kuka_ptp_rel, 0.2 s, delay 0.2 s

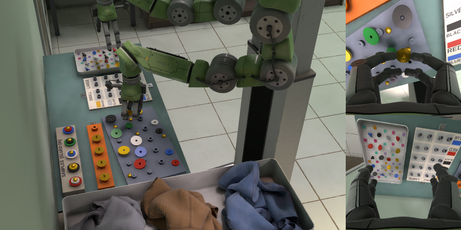R joints 35 -27 94 48 115 153 -10, 394 -419 164, 0 0 -100, 0 100 0, 126, tips 18 -74 147, 18 74 147, -18 74 147, -18 -74 147. L joints -39 -14 75 38 42 -122 140, 417 -74 46, 0 0 -100, -52 -86 0, 25, tips 18 21 131, 18 -20 131, -18 -11 127, -18 10 127. Torso joints 717. Base. Camera 803 1208 1174, -30 -70 -65, -92 38 0

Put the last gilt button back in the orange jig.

R: PTP_REL {A1 0.02, A2 -0.47, A3 1.92, A4 -1.45, A5 0.09, A6 -0.10, A7 0.07}
L: PTP_REL {A1 1.98, A2 9.23, A3 -6.46, A4 -4.04, A5 -1.09, A6 1.94, A7 -3.08}
L: GRIP(10.1)
L: SET_thumb({thumb_x 0.0, thumb_y 1.1, thumb_z -0.1})
L: SET_index({index_x 0.0, index_y -1.8, index_z 0.1})
L: SET_middle({middle_x 0.0, middle_y -1.2, middle_z 0.0})
L: SET_ring({ring_x 0.0, ring_y 1.2, ring_z 0.0})
SET_torso({t1 -4.7})
